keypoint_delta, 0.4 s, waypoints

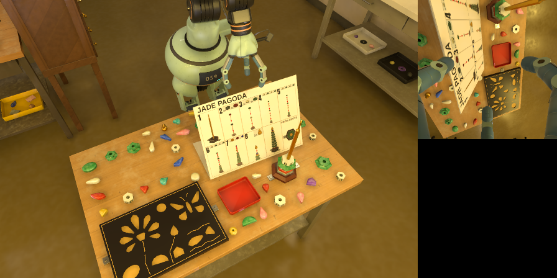R 107 651 735, 13 95 -28, -19 -26 -95, 99, tips 0 -57 147, 50 29 147, -50 28 147. Base. Camera 1029, -1 79 61, 100 2 0

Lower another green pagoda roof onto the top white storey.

R500500500499499496501501505t500500500i500500500m500500500 B444517499
